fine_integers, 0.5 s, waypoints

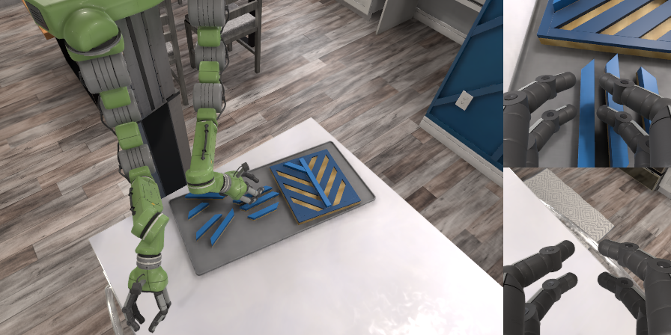R 534 -547 117, 43 -61 -67, -82 -57 0, 22, tips 18 -19 147, 18 19 147, -18 18 146, -18 -18 147. L 461 -20 52, 28 67 -69, 92 -38 0, 21, tips 18 19 146, 18 -19 147, -18 -18 147, -18 18 146. Base. Camera 893 -578 1108, -38 47 -80, 77 64 1
53377,-54693,11702,22809,-11850,10136,2156,1843,-1895,14666,1842,1862,14672,-1842,1839,14637,-1842,-1832,14662,46068,-2015,5214,-21144,-14089,-9061,2128,1842,1865,14632,1842,-1863,14679,-1842,-1809,14679,-1842,1824,14630,0,0,0

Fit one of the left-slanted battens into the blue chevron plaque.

53381,-54684,11711,22809,-11851,10138,2211,1843,-1905,14701,1842,1891,14681,-1842,1913,14633,-1842,-1884,14637,45587,-1876,4512,-21157,-14101,-9072,2115,1842,1869,14630,1842,-1855,14689,-1842,-1877,14649,-1842,1812,14630,-1,0,-2
